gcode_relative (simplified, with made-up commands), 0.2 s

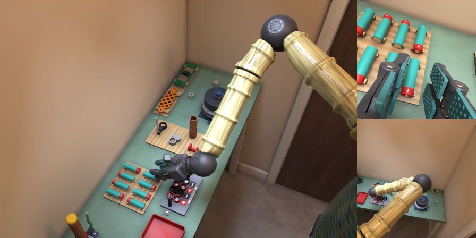R 735 -25 87, 73 12 -67, 16 -99 0, 31. Base. Camera 274 501 1195, 37 -53 -76, -82 -57 0

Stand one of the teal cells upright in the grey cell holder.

G91 G1 X2.6 Y1.3 Z-4.3
